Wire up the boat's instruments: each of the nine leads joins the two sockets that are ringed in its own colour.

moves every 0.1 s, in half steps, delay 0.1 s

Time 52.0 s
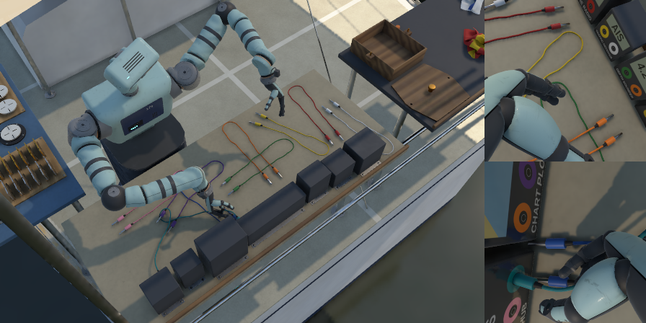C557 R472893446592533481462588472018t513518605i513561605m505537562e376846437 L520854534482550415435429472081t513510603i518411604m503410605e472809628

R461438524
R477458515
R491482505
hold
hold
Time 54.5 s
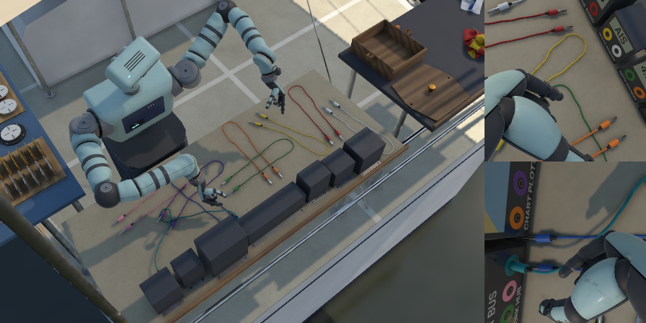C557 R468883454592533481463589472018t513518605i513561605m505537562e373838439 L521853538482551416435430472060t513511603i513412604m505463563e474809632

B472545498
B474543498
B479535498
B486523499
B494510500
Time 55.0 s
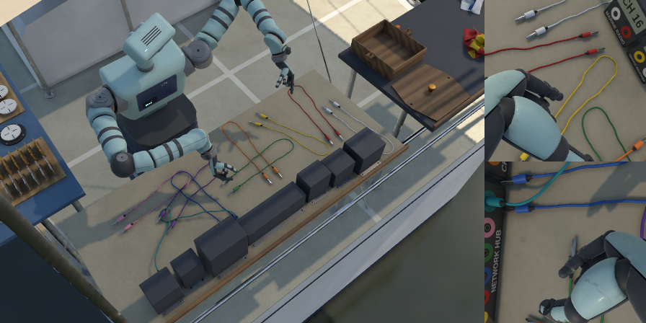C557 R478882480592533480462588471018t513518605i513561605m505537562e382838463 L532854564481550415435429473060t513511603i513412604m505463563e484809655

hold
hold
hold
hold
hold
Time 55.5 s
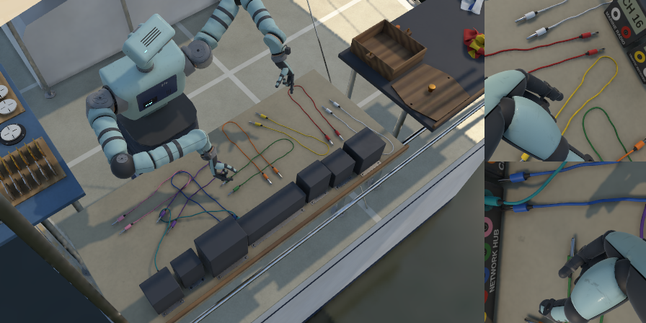C557 R477883480592533480462588472018t513518605i513561605m505537562e383838465 L531854563481550416435429473060t513511603i513412604m505463563e485809658

hold
hold
hold
hold
R468464491499498502500 L475496479511510495500t500498501i500503501
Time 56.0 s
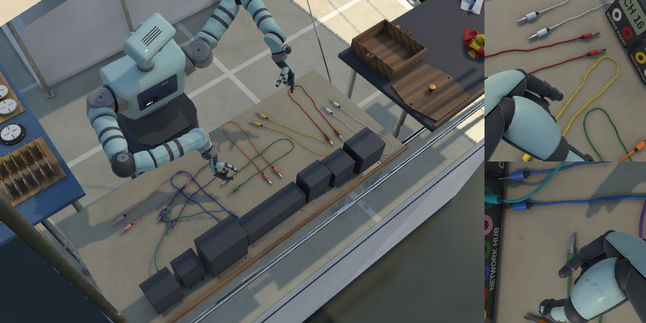C557 R477883480592533480462588472018t513518605i513561605m505537562e383838466 L532854564481550416435429473060t513511603i513412604m505463563e485809658

R437434480495494506500 L453494456520520490500t500492501i500508499
R418430471495492506500 L441494443524524489500t500490498i500512494
R413436468495494506500 L438494440523524487500t500488494i500512489
R410444467495494506500 L438496440521524487500i500510488
R408452467495494506500 L440500441519526488500i500509492
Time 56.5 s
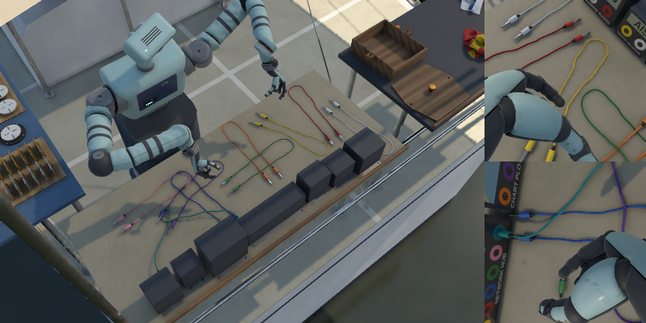C557 R459868474592536483460585466018t513518605i513561605m505537562e367828461 L518854551472567431423442474039t514497602i513428597m505463563e495811650

R406458466495494506500 L438502440519526486500t497502492i501510496
R404462467496494507500 L438502440518524484500i501509499
R402466465495494506500 L435504438518526484500t499501488e557538386
R399472464495494506500 L435506438518526484500t499494492i500505500
R397476465495494506500 L436510440516526483500t500490495i500505500
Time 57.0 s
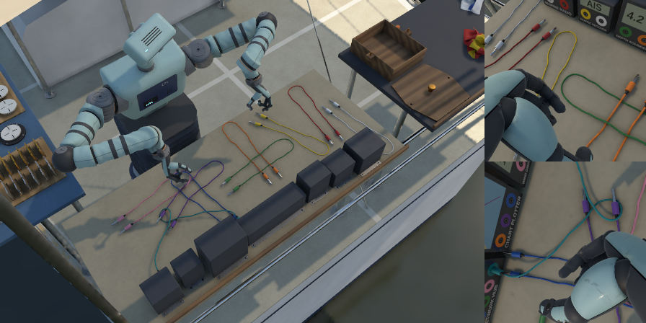C557 R434858464591540487458582460018t513518605i513561605m505537562e338821461 L502856535469582453411457485028t513493594i514440592m505463563e513822626

R397478465495494506500 L436514442516526483500t500490497
R400482466495494506500 L439518445516528483500t501491499
R400486466495494506500 L442520447514528483500t501495500i501502499
R400488466495494506500 L444524448512526484500t501494498i502510496m500500498
R402488465495494506500 L447528449512528484500t500500499i500499500m499500500
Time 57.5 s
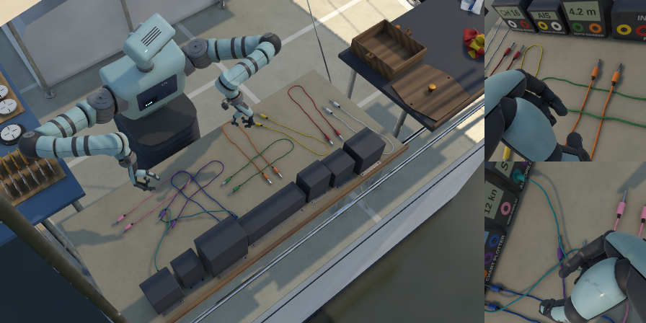C557 R406854454589544490457578454018t513518605i513561605m505537562e307818475 L485862519474593473404474504013t514480591i515445591m505463562e516823595

R402490465495494506500 L450532453512528484500t500498500i499498501m500500501
R402492465495496506500 L453536456511528482500i499495502m500500501
R402494465495494506500e452498569 L454540460509528483500
R402494465495494506500 L457544463509528483500t500499500e469500434
R402494467493494504500 L462548466509530483500e467496441
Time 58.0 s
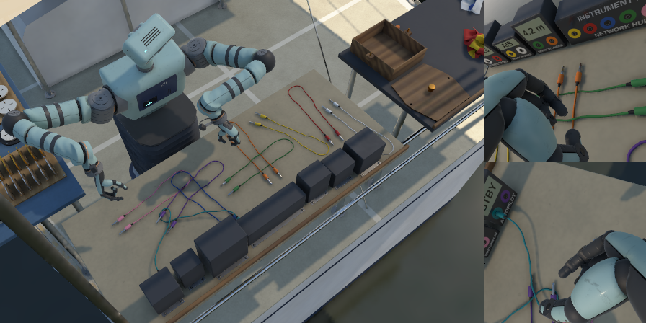C557 R378853444588548493456574449018t513518605i513561605m505537562e288815497 L472873507485598490405488528010t514477591i515445592m505463563e510822572

R409496469493494504500 L465552469507530483500e465492446
R445498483497496505500 L469560474507528483500e463492449
R482496497 L473558479506528486500e460494452
L486534490501518491500
R503496503 L498508499
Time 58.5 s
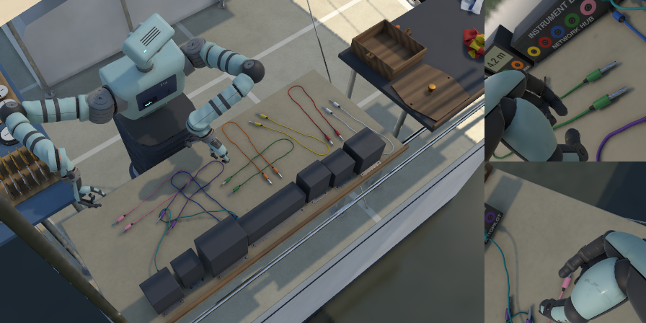C557 R362853438587550495456571445018t513518605i513561605m505537562e283815508 L464888499500600500414500552010t514477590i515445592m505463563e499820557

L501498504500500500500
hold
hold
hold
R503498503 L503498503
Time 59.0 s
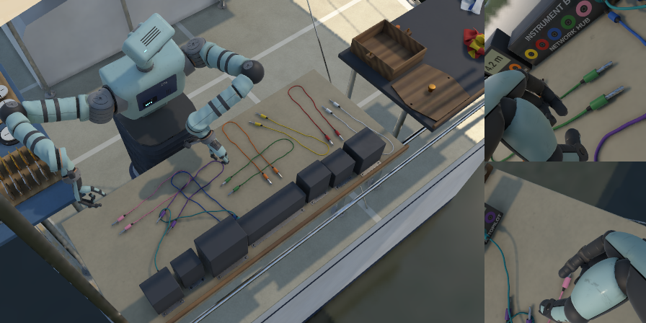C557 R363853438586550495456571445018t513518605i513561605m505537562e283815508 L464888499500600500415500553010t514477590i515445592m505463563e498820556

L504498505
hold
L501498504
hold
hold
L500518500
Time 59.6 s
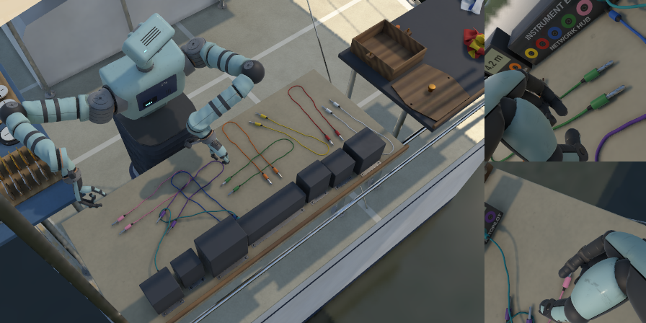C557 R363853438586550495456571445018t513518605i513561605m505537562e283815507 L464889499500600500415500553010t514477590i515445592m505463563e499820556

L500540500e496518489
L500548500e491516484
L500548500498502501500e491514486
L500548500e491516486
L500544500500502500500e491520486
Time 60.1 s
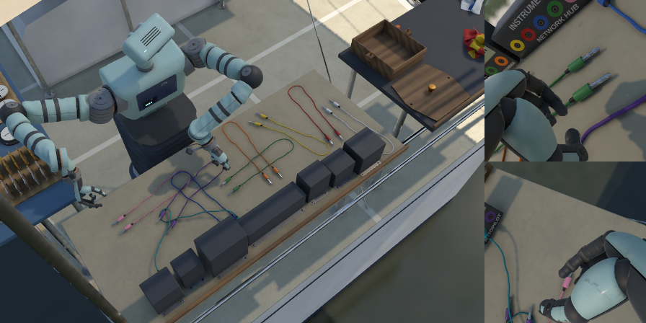C557 R363853438586550495456571445018t513518605i513561605m505537562e283815507 L464901498500600500415500553010t514477590i515445592m505463563e497823553

L499534502e495516489
L501522502e493510490
L501516502e493506492
L499512504e494502494
L499506504e497500497
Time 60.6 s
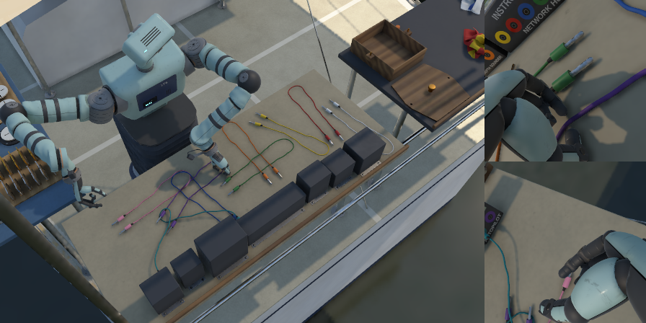C557 R363853438586550495455571445018t513518605i513561605m505537562e283815507 L464909498500600500416500554010t514477590i515445591m505463563e495826550

hold
hold
R502498501 L501502502t500496501i500504501
hold
Li500504501
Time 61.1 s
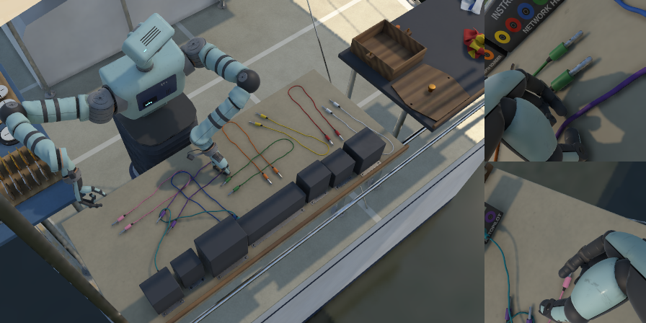C557 R363853438586550495456571445018t513518605i513561605m505537562e283815507 L464909498500600500416500554007t514475590i515447591m505463563e494826550

Li500504501
Lt501498500i501504501
Li501504501
Lt500498500i500504501
Lt500497500i500504501
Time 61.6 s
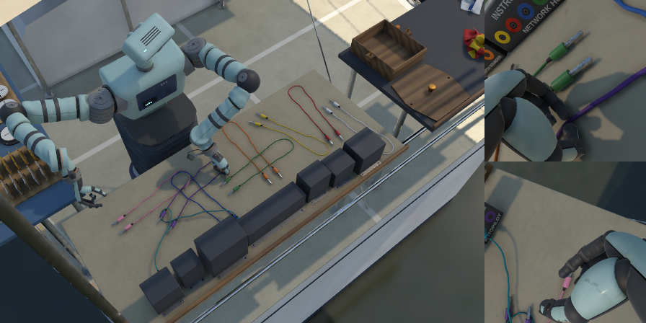C557 R363853438586550495456571445018t513518605i513561605m505537562e283815507 L464909498500600500416500554000t515471590i516453591m505463562e494826550

Li500504501
Lt500496500i500504500
Lt500496500i500504500
Lt500496500
Lt500499499i500501499
Lt501496498i501504498m500500498
Lt501493496i501507496m500500497
hold
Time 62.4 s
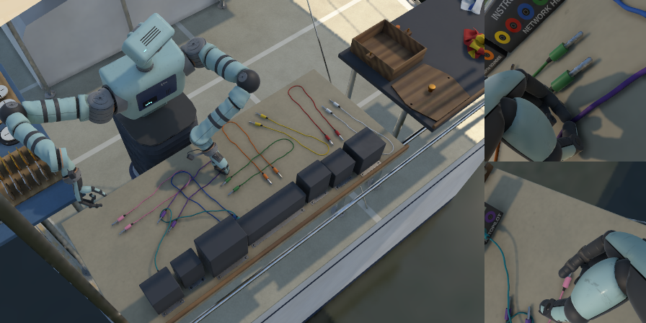C557 R363853438586550495456571445018t513518605i513561605m505537562e283815507 L464909498500600500416500554000t515469590i516456591m505463561e494826550

Lm500500497
hold
Lm500500497
hold
Lm500500497
L501496504
L499484504m500500498
L499474504m500500498
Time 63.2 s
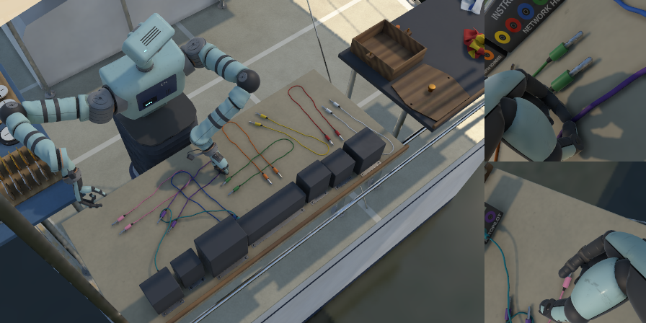C557 R363853438586550495456571445018t513518605i513561605m505537562e283815507 L464909498500600500416500554000t515469590i516456591m505463555e494826550

L501470504m500499498
L501468502
L501468502
L498456499498502501500
L493434496496508499500
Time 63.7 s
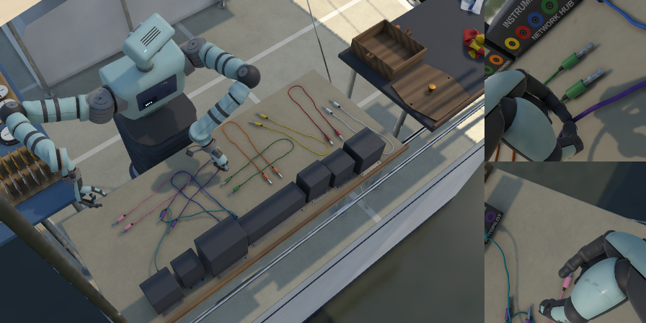C557 R363853438586550495456571445018t513518605i513561605m505537562e283815507 L464902498500600500416500554000t515469591i516456591m505462553e495820552

L487414491493510498500
L482404489491512497500
L479400486491512497500
L478400484493512496500
L478400482493512498500
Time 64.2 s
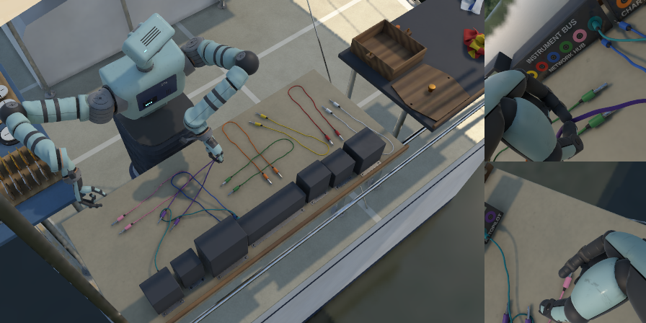C557 R363853438586550495456571445018t513518605i513561605m505537562e283815507 L460879495502600493421506561000t515469591i516456591m505462553e493806557

L477402480491512499500
L475402480491510497500
L475402480491510497500e483468512
L473402481491512499500
L475402479491512499500
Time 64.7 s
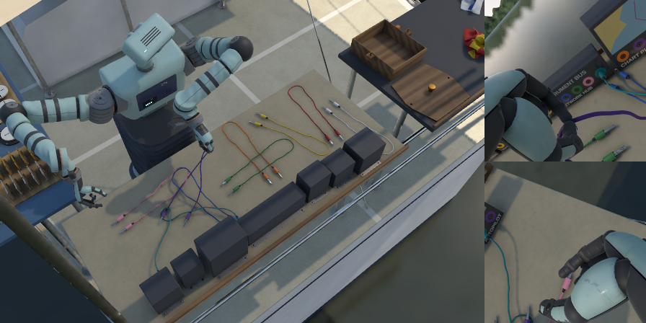C557 R363853438586550495456571445018t513518605i513561605m505537562e283815507 L453852488504599485428513569000t515469591i516456591m505462553e488794562

L475402479491510497500
L473404479491510497500
L473402479489512497500
L475404480489512497500
L476402482489512497500
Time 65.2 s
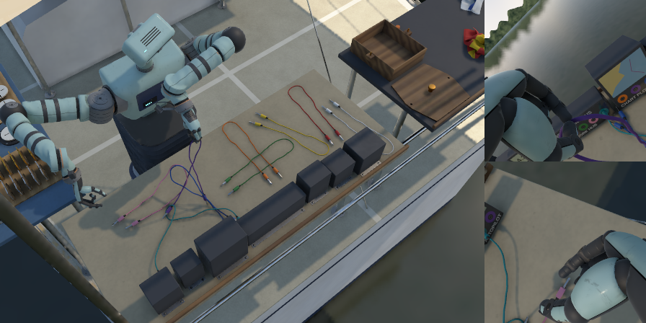C557 R363853438586550495456571445018t513518605i513561605m505537562e283815507 L446826481504597477437520575000t515469591i516456591m505462553e481785564

L476402482489514497500
L476402484487516498500
L481400487484516496500
L488406493482516497500
L497420503482516497500
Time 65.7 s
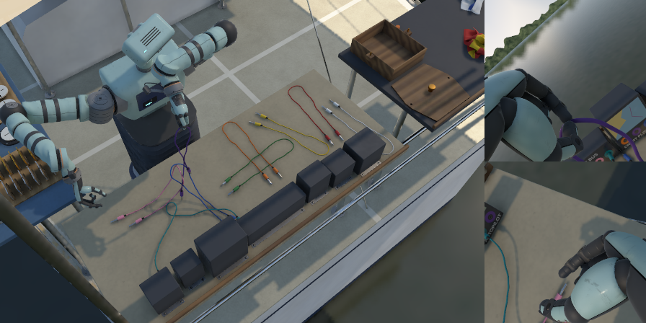C557 R363853438586550495456571445018t513518605i513561605m505537562e283815507 L439799475503594466448530580000t515469591i516456591m505462553e474780566

L512444517489508497500
L531474534498488501500
L539500546502476501500
L540514548504474501500
L542524548507474502500
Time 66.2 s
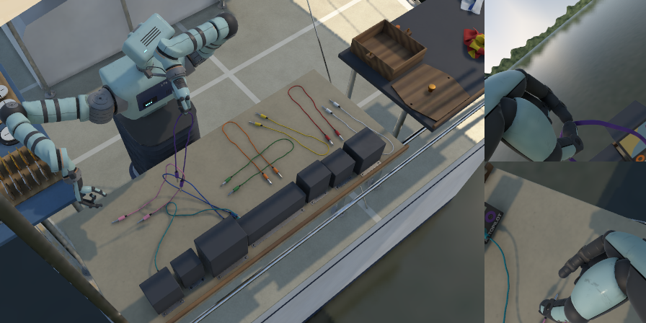C557 R363853438586550495456571445018t513518605i513561605m505537562e283815507 L444788481505591460447536576000t515469591i516456591m505462553e476776573

L544534547507474502500e520500523
L547544550507472502500e524504522
L550556554507470504500
L549566556507470504500
L546570555507470504500
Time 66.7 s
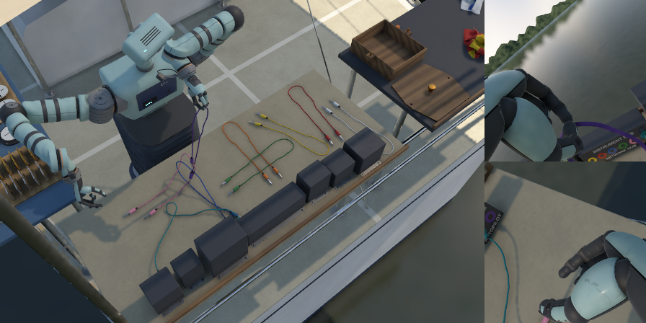C557 R363853438586550495456571445018t513518605i513561605m505537562e283815507 L457799494512594467428531562000t515469591i516456592m505462553e482776581

L545574551507472504500
L544576547507472504500
L543580545507470504500
L540580542507470504500
L529562533506478505500
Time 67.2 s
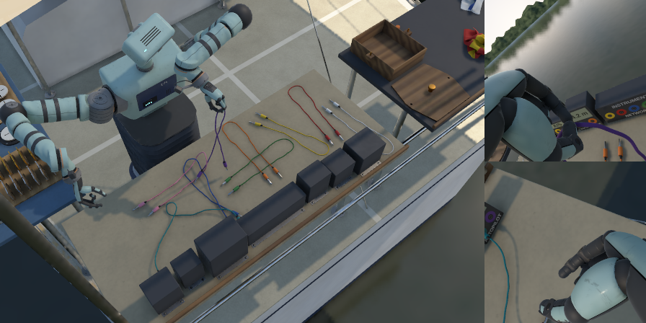C557 R363853438586550495456571445018t513518605i513561605m505537562e283815507 L469821507516596476412525541000t515469591i516456592m505462553e488780586

L512528517503490503500
L502504508
hold
hold
hold
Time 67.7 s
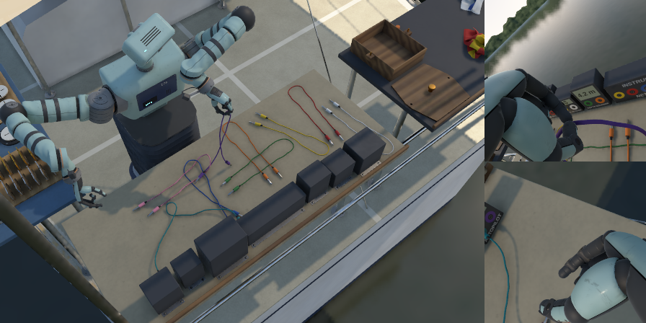C557 R363853438586550495456571445018t513518605i513561605m505537562e283815507 L473829511516597480408522533000t515469591i516456592m505462553e491781586

hold
hold
hold
B501500501
B503500502
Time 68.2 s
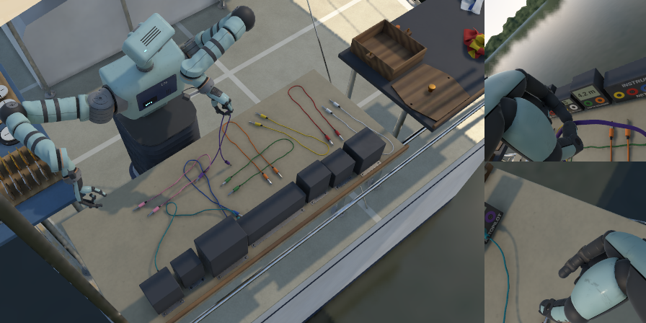C557 R363853438586550495456571445018t513518605i513561605m505537562e283815507 L473829511516597480408522533000t515469591i516456592m505462553e491781586

B504500502
hold
hold
hold
hold
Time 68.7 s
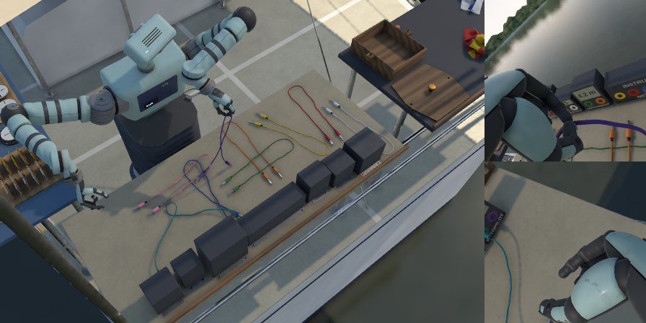C557 R365853437586550495456571445018t513518605i513561605m505537562e284815506 L474830510516597481408522533000t515469591i516456592m505462553e491781586

hold
hold
hold
hold
hold
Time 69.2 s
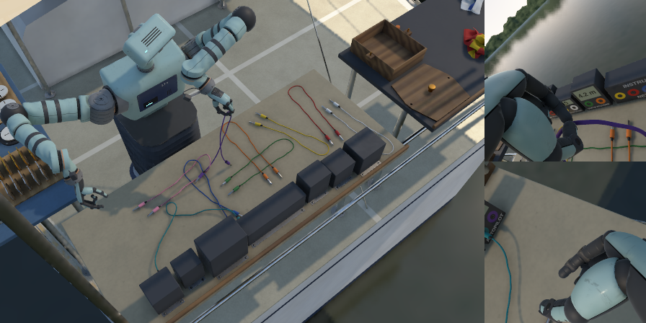C557 R365853437586550495456571445018t513518605i513561605m505537562e284815506 L474829511516597480408522533000t515469591i516456592m505462553e491782586

hold
hold
L517504520503484503500
L532512536504470505500
L538518541504464507500
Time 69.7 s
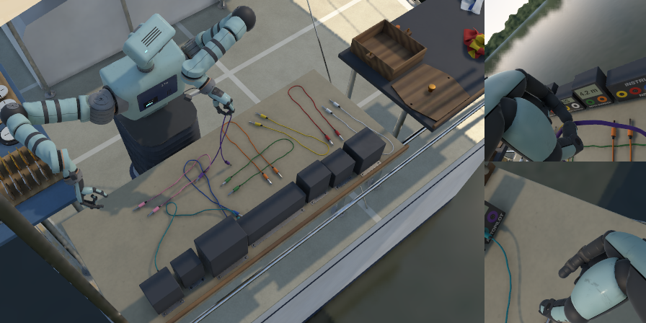C557 R364853437586550495456571445018t513518605i513561605m505537562e284815506 L475830512516597482406521528000t515469591i516456592m505462553e491781586

L538522543504462507500
L538528543504464507500
L536534543504464507500
L536540543504464507500
L538544543504464507500
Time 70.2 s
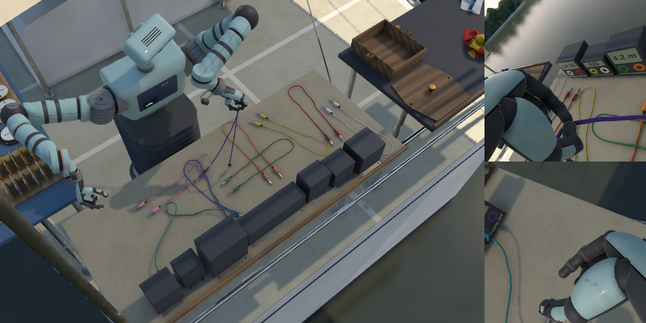C557 R365853437586550495456571445018t513518605i513561605m505537562e284815506 L486838524514599491401514495000t515469591i516456592m505462553e494783589

L538548543504464507500
L536554541502464508500
L535558539502464508500
L535562538502464508500
L533566538500464508500
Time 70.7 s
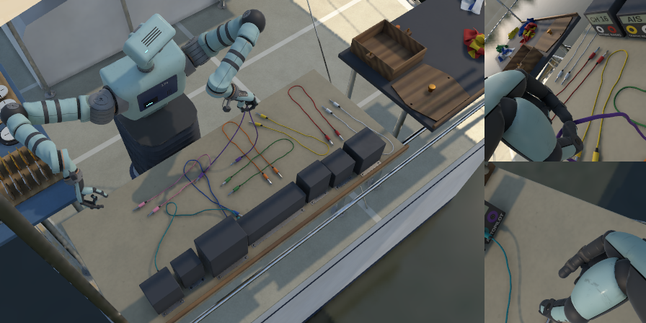C557 R365853437586550495456571445018t513518605i513561605m505537562e284815506 L496853535509600498408507462000t515469591i516456592m505462553e501790591

L530570537500464508500
L530574535500464508500
L528578531500466506500
L526584530499476504500
L524588530499486502500
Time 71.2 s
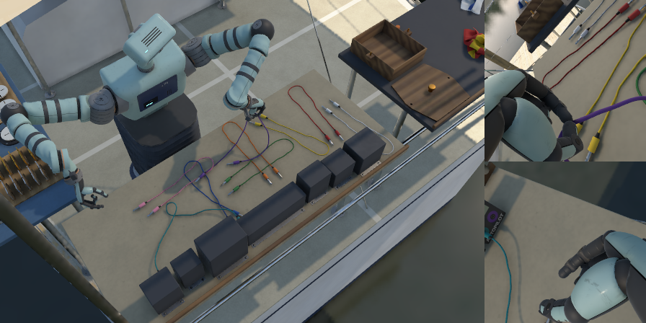C557 R365853437586550495456571445018t513518605i513561605m505537562e284815506 L504874544501600500426501433000t515469591i516456592m505462553e510803592

L521590527
L517588522
L512576517
L508562512
L504534505t500498498i500501498m500500502
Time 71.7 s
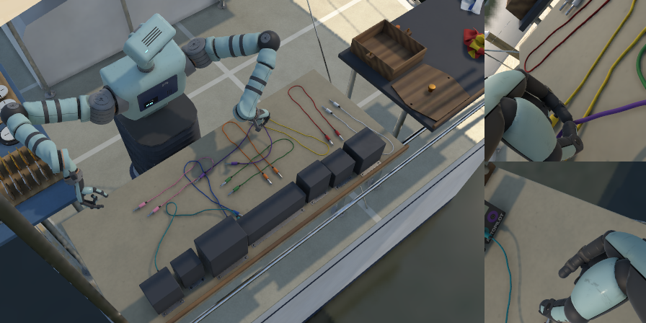C557 R365853437586550495456571445018t513518605i513561605m505537562e284815506 L509898550500600500430500428000t515469591i516456592m505462553e515817592

L501508502t500506501i499491500m500501506
Lt499513500i498484500m500501505
Lt499514501i498484501m500501507
Lt500509500i499491500m500500505
hold
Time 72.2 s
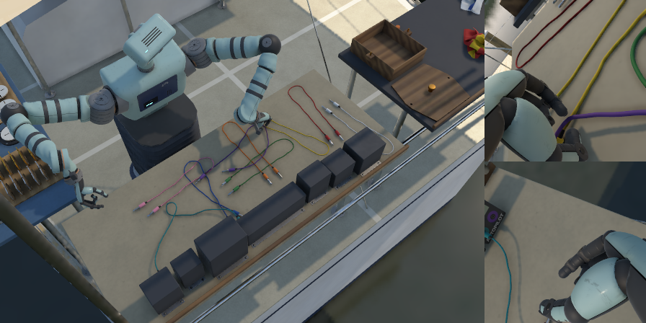C557 R365853437586550495456571445018t513518605i513561605m505537562e284815506 L510903550500600500430500429013t514479591i514443592m505464559e516820591

Lt500501500
L501496502t499503500i499497500
L501484502t498508500i499492500
L499472502t499512504i499488504
L499468502
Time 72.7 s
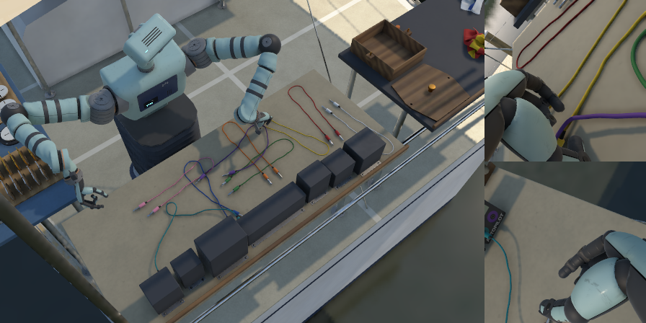C557 R365853437586550495456571445018t513518605i513561605m505537562e284815506 L510901550500600500430500429022t513485591i513437592m505463562e516819592

L499468502
L501468502
L501466502
L501452502
L499438502
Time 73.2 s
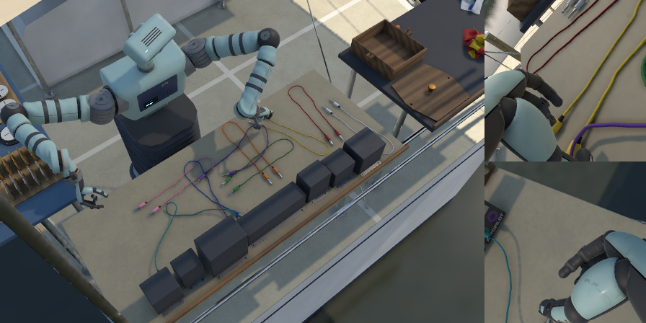C557 R365853437586550495456571445018t513518605i513561605m505537562e284815506 L510893550500600500430500429037t513494595i513427595m505463562e515814594

L499430502
L499436502
L501460502
L501486502
hold
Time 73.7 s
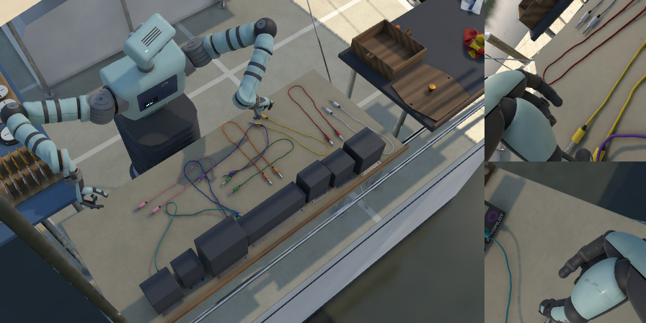C557 R364853437586550495456571445018t513518605i513561605m505537562e284815506 L510878550500600500430500429037t513495595i513427595m505463562e512806599

hold
hold
Lt500501502i500498503
Lt500505506i499492507
Lt501511508i500487508
Lt501514506i501488505
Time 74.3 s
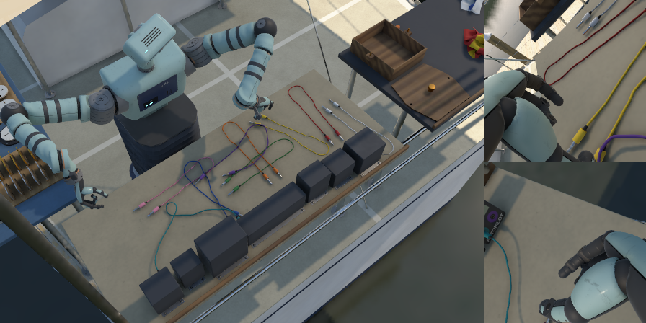C557 R365853437586550495456571445018t513518605i513561605m505537562e284815506 L510878550500600500430500429043t513498599i512421601m505463562e512806599

Lt500511503i501495502
Li500498500
Li500499500
hold
hold
L496496493495514497500t500493501i500507501
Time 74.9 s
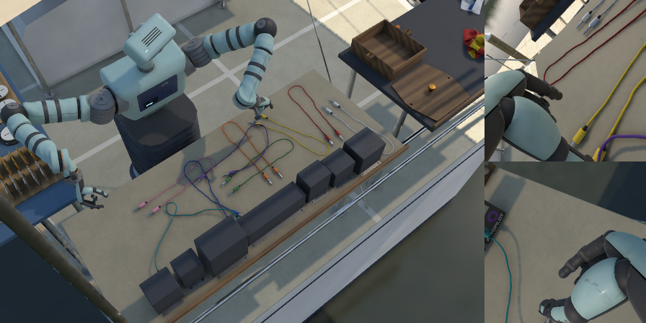C557 R365853437586550495456571445018t513518605i513561605m505537562e284815506 L510878550500600500430500429061t513510603i513411604m505463562e512806599

L488494483491530492500t500487501i500512501
L485494477489534491500t500485501i500511501
L486494475489534493500t500487500i500512500
L486496475488536493500t500488500i500513500
L485496473488536493500t500487500i500513500
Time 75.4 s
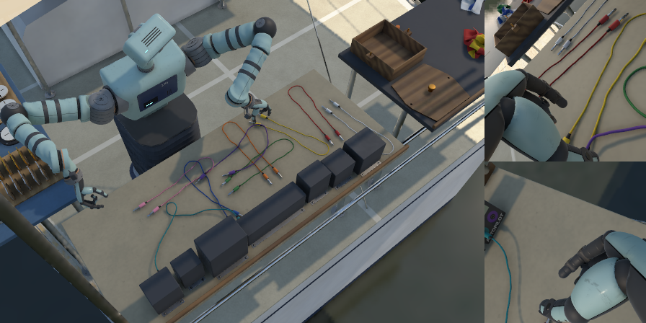C557 R365853437586550495456571445018t513518605i513561605m505537562e284815506 L507877544505599491413500450036t513494605i513427605m505463562e511805599

L487498472486534496500t500497500i500502500
L487498471486534496500t500494500i500504500m500500499
L487500471486534496500t500499500i500504500m499500500
L487500471487534498500t500497500m499500500
L486500469485534498500t500499500i500501500m500500501
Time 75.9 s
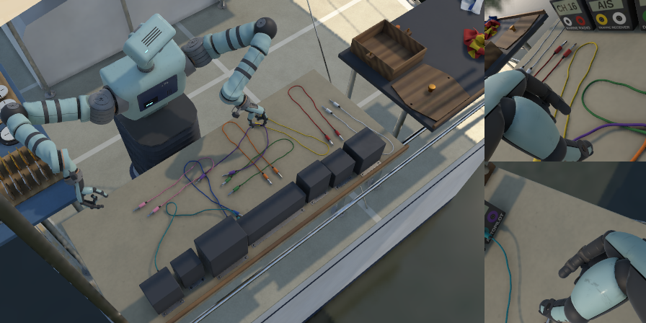C557 R365853437586550495456571445018t513518605i513561605m505537562e284815506 L503877535504597477402500482022t513485605i513437605m505463562e512806600

L486502469485536498500t500493499i500506499m501500499
L486504469485536500500t500499500i500501500m501500500
L488506468486534502500t500495499i500505499m500500499
L488508468486534502500t500501500i500499500m500500501
L486508469484534503500
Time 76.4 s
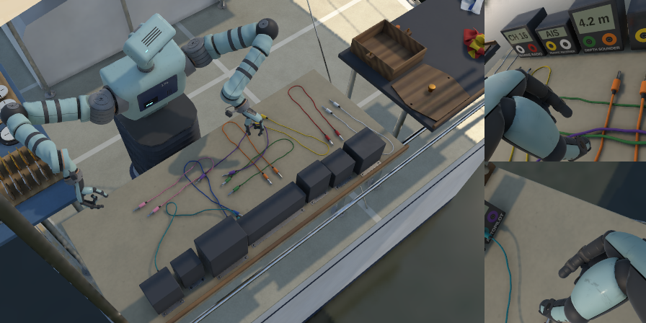C557 R365853437586550495456571445018t513518605i513561605m505537562e284815506 L499879525495593465401500515015t513480604i513441605m505463562e514810603

L486510469485536505500i500498501
L488510468487536506500
L488512468487534506500
L486514469485534507500
L486516469486534509500
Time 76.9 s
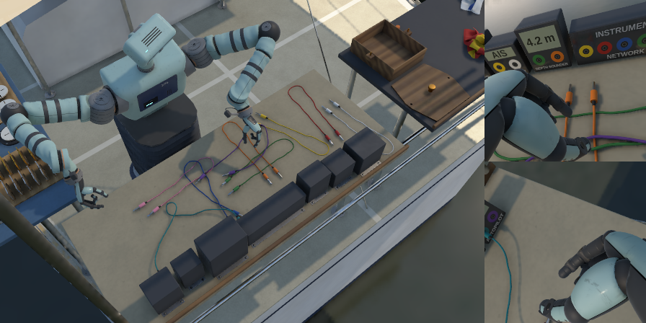C557 R365853437586550495456571445018t513518605i513561605m505537562e284815506 L495882515478588458412500547018t513482604i513439606m506463563e516816606

L487518471488534508500
L487518471488534508500
L485520473488536510500
L485524473491536511500
L486526475491534511500
